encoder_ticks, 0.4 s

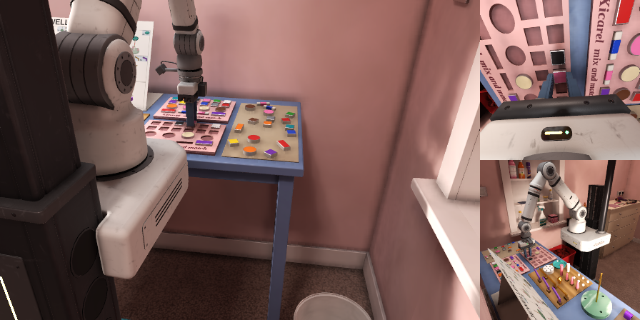R joints 1 38 119 0 23 85, 513 -11 810, -1 0 -100, 100 7 -1, 25. Torso joints 500. Base. Camera -483 -346 1229, 87 16 -47, 20 -98 2
2064,2483,3404,2045,2311,3016,25,500,0,0,2048

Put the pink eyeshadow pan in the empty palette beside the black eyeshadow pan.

2063,2492,3402,2045,2302,3017,35,500,0,0,2048
